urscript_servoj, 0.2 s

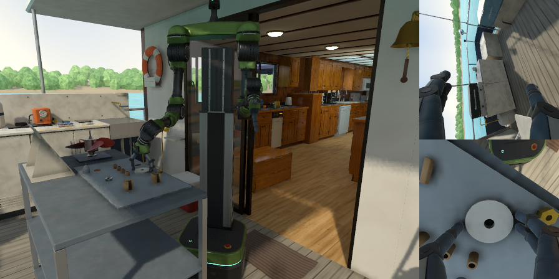R joints 1 4 82 -40 -87 -87, 484 -298 26, 0 1 -100, 3 100 1, 90, tips 0 -54 146, 12 53 147, -12 53 147. L joints 13 -14 140 0 -98 0, 495 313 331, 91 20 -37, -36 -8 -93, 126, tips 0 75 145, 12 -74 147, -12 -74 147. Torso joints 798. Base. Camera 1697 360 456, -96 -22 -20, -23 97 0
servoj([0.0202, 0.0730, 1.4338, -0.6903, -1.5239, -1.5203]) # right
rq_move(73) # right
set_thumb([0.000, -0.054, 0.146]) # right
set_index([0.012, 0.053, 0.147]) # right
set_middle([-0.012, 0.053, 0.147]) # right
servoj([0.2183, -0.2500, 2.4503, -0.0017, -1.7032, -0.0009]) # left
rq_move(0) # left
set_thumb([0.000, 0.075, 0.145]) # left
set_index([0.012, -0.074, 0.147]) # left
set_middle([-0.012, -0.074, 0.147]) # left
set_torso([0.798])
set_base([0.000, 0.000, 0.0000])

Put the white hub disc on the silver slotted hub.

servoj([0.0198, 0.0748, 1.4283, -0.6905, -1.5209, -1.5169]) # right
rq_move(89) # right
set_thumb([0.000, -0.050, 0.146]) # right
set_index([0.012, 0.049, 0.147]) # right
set_middle([-0.012, 0.049, 0.147]) # right
servoj([0.2189, -0.2498, 2.4502, -0.0008, -1.7037, -0.0009]) # left
set_base([0.000, 0.000, -0.0001])
